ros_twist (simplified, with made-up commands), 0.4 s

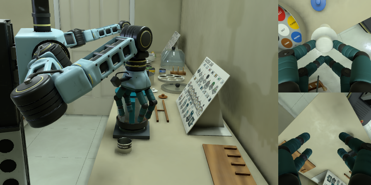R 290 -393 216, 0 0 -100, -50 86 0, 54, tips 19 -35 131, 19 35 131, -19 35 131, -19 -35 131. L 521 508 178, 0 0 -100, -77 -64 0, 25, tips 19 20 130, 19 -22 131, -19 -5 131, -19 5 131. Base. Camera 46 -1102 521, 32 90 -31, 94 -33 2

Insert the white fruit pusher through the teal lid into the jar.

right_twist: {linear: {x: 0.000, y: 0.000, z: 0.000}, angular: {x: 0.00, y: 0.00, z: 0.00}}
right_gripper: {position: 0.054}
right_thumb: {thumb_x: 0.000, thumb_y: 0.000, thumb_z: 0.000}
right_index: {index_x: 0.000, index_y: 0.000, index_z: 0.000}
right_middle: {middle_x: 0.000, middle_y: 0.000, middle_z: 0.000}
right_ring: {ring_x: 0.000, ring_y: 0.000, ring_z: 0.000}
left_twist: {linear: {x: -0.004, y: -0.018, z: 0.233}, angular: {x: 0.00, y: 0.00, z: 0.00}}
left_gripper: {position: 0.011}
left_thumb: {thumb_x: 0.000, thumb_y: 0.000, thumb_z: 0.000}
left_index: {index_x: 0.000, index_y: 0.000, index_z: 0.000}
left_middle: {middle_x: 0.000, middle_y: 0.000, middle_z: 0.000}
left_ring: {ring_x: 0.000, ring_y: 0.000, ring_z: 0.000}
cmd_vel: {linear: {x: 0.000, y: 0.000}, angular: {z: 0.000}}
